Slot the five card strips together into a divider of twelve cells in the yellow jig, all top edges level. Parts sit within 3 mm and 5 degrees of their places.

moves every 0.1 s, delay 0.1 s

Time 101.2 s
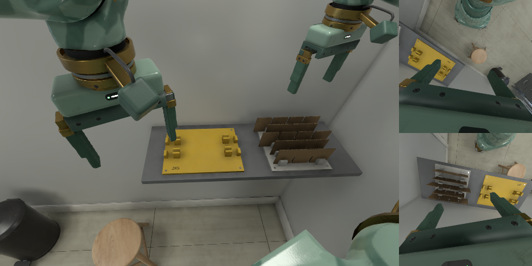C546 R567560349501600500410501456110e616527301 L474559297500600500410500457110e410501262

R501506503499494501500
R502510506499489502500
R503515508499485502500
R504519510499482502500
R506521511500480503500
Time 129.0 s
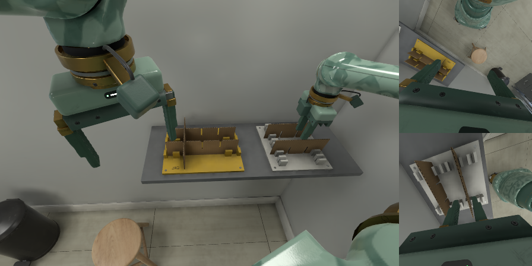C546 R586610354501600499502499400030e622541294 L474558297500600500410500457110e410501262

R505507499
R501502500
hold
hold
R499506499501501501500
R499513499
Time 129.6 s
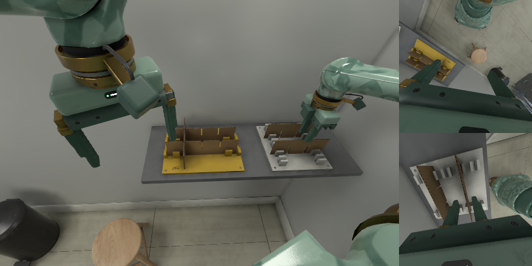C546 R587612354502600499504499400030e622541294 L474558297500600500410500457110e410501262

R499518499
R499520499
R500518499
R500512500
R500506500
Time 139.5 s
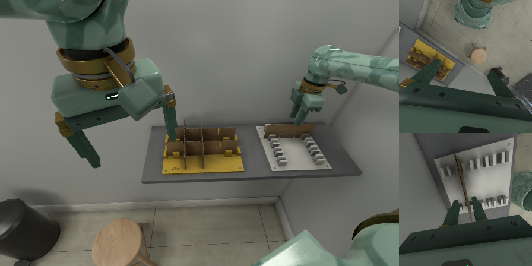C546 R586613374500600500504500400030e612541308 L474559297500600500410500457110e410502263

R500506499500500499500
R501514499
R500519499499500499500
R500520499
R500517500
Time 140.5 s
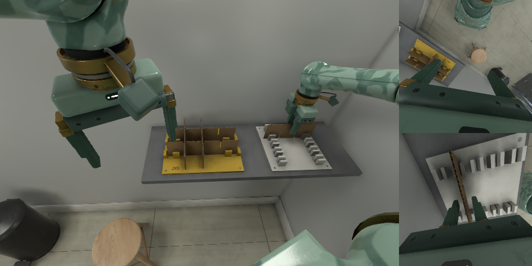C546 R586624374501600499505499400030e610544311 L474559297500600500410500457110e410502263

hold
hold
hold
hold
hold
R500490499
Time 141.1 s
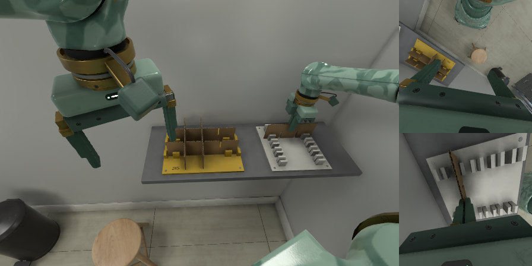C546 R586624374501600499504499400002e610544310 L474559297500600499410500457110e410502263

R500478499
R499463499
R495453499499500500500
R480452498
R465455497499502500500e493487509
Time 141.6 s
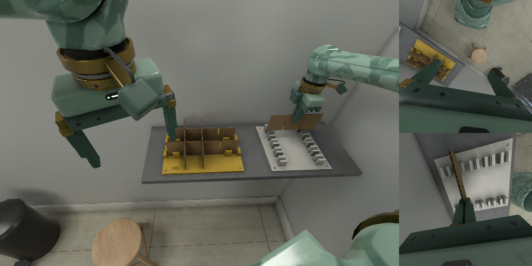C546 R584607374501600500504500400002e612540309 L474559297500600499410500457110e410502263

R454467496499511500500
R450480494499520500500
R454490492500524500500
R460495492500526500500
R464497492500527501500
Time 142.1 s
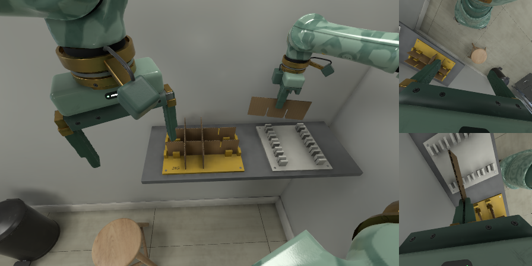C546 R559594371501600500470500405002e605534315 L474558297500600499410500457110e410501262

R466498492500527501500
R467499492500527501500
R469500493500527500500e483491512
R470500493500526500500e484489510
R470499493500526501500
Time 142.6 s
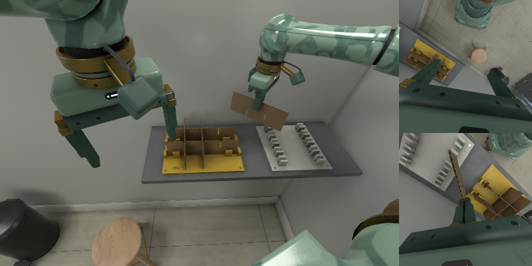C546 R543594367501600500431501428002e596530321 L474558297500600499410500457110e410501262

R469500492500527501500
R469501492500527500500
R470502493500527500500
R470503493500526501500
R472506493500525501500
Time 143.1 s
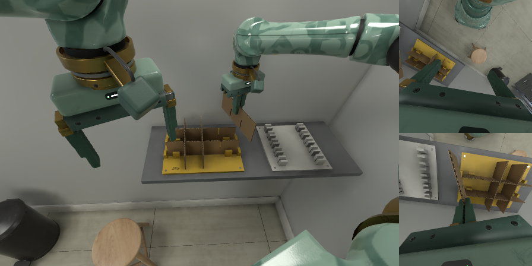C546 R526594364501600500404501470002e586527327 L474558297500600499410500457110e410501262

R476509494501522500500
R486513496501513500500
R495515498500505501500
R500510499
R501503500
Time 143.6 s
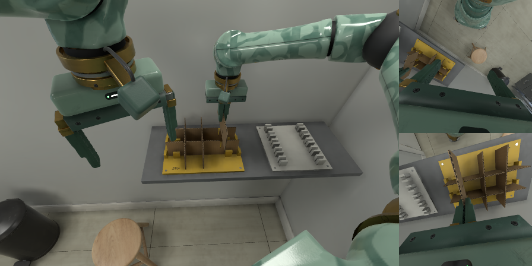C546 R518601362500600501400501496002e580528329 L474558297500600500410500457110e410501262

hold
hold
R499508500
R499516500500500499500
R499520500
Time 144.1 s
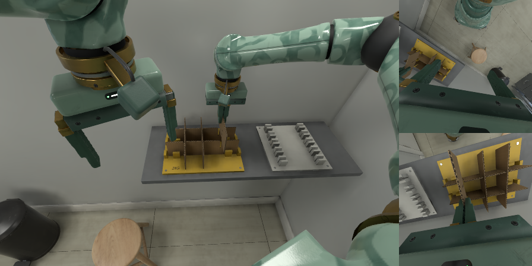C546 R518604362500600501400500496002e579530330 L474558297500600500410500457110e410501263

R500521500500500500500
R500522500
R500523500
R500523500
R500521499
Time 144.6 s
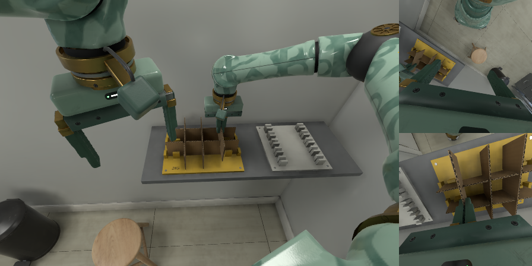C546 R518616362501600500400501496002e577536331 L474558297500600500410500457110e410501262

R500518500
R501515500
R500509500
R500504500
hold
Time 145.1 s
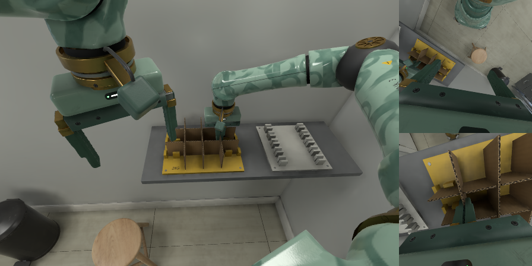C546 R518623362501600500400501496002e576539332 L474558297500600500410500457110e410501263

hold
R500501500500500500514
R500500500500500500528
hold
hold
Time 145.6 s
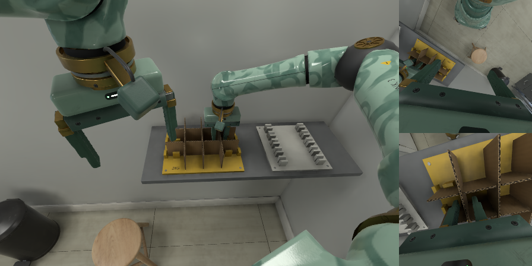C546 R518624362501600500400501496030e576539331 L474558297500600499410500457110e410501262

hold
R500497500
R500489500
R500478499
R500465498e506479497
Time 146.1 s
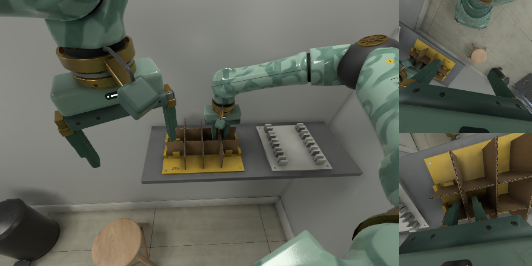C546 R518619362501600500400501496030e577537331 L474558297500600499410500457110e410501262

R501455496500500500540
R501452489500500500540
R501457482500500500540
R501468482500500499540
R501480487
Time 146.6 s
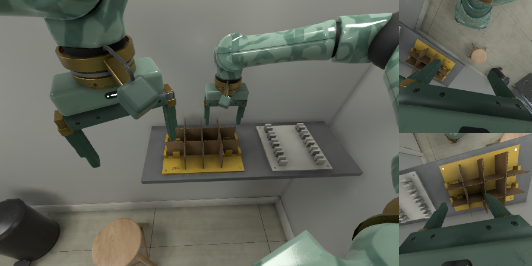C546 R518597356501600501400501496110e582525328 L474558297500600499410500457110e410501262

R500491493
R500497497499500500500
hold
hold
hold
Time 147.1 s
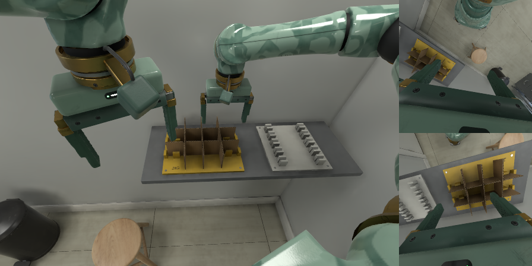C546 R518594355501600501400501496110e583524327 L474558297500600499410500457110e410501262

hold
hold
hold
hold
hold
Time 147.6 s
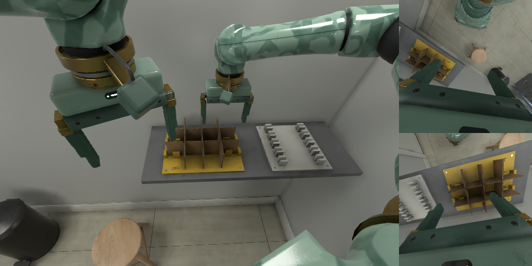C546 R518594355501600501400501496110e583524327 L474558297500600500410500457110e410501262

hold
hold
hold
hold
hold
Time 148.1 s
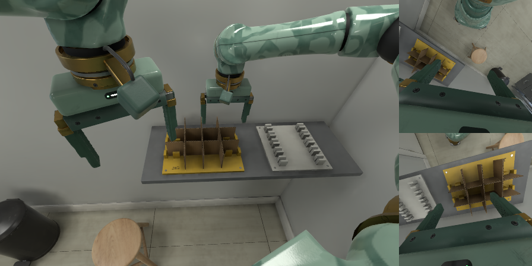C546 R518594355501600501400501496110e583524327 L474558297500600500410500457110e410501262

done
